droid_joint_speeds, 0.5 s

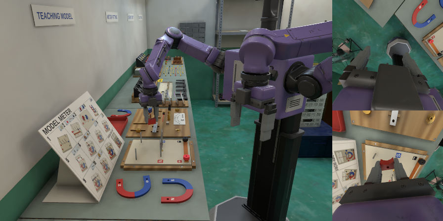R joints 128 39 43 103 -43 -77 -11, 507 -212 126, 0 0 -100, -98 19 0, 36. L joints 161 49 26 105 -22 -98 59, 464 315 277, 0 0 -100, 0 -100 0, 94. Torso joints 727. Base. Camera 947 730 558, -45 -82 -35, -87 49 -2

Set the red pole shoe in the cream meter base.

[-0.15, -0.62, 0.08, -0.36, 0.24, 0.14, 0.66, 1.00, 0.00, 0.00, 0.00, 0.00, 0.00, 0.00, 0.00, 0.00, 0.001, 0.000, 0.000, 0.000]
